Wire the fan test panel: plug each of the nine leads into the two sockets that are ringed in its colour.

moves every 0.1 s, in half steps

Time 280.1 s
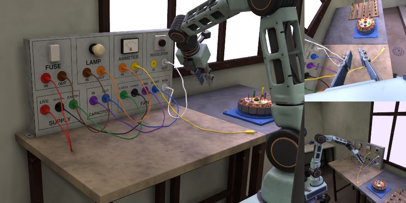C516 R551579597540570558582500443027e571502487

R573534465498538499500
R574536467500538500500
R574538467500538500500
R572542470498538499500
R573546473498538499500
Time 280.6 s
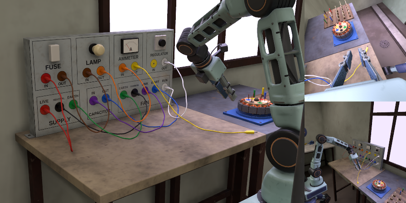C516 R569589589557571543560500420027e570503490

R571550478500538500500
R560548484500534500500
R544544493500526500500
R527534500500516500500
R513520502
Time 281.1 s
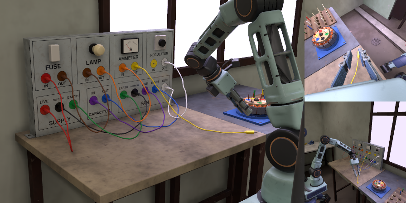C516 R584601586566570525536500407027e565506497

R505508503
hold
hold
R500500500
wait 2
R504516501500502500500
R509534501498504501500
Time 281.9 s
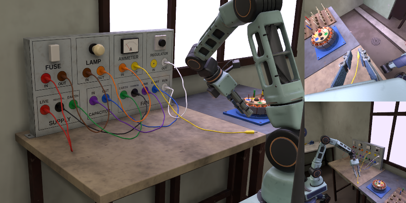C516 R584602586566571526536500407027e564507498

R515556502498506501500
R519568500501508502500e484520536
R513562500
R504544501500502500500
R500526500
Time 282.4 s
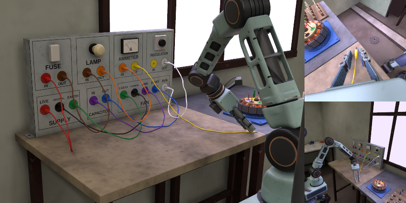C516 R588618586567571521531499405027e560512506

R500514500
hold
hold
R500502500500500500473
hold
